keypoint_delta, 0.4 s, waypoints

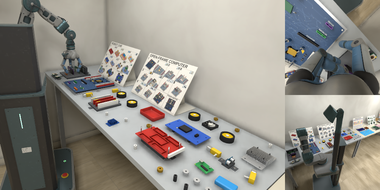R -501 467 1528, 0 100 -1, -52 0 85, 0, tips 0 21 129, 39 0 158, 0 -19 96, -39 0 158. Base. Camera 558, 2 39 92, 100 -5 0

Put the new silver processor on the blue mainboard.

R500500500500500499500500499t500508492i500500500m500495503r500500500 B525502597
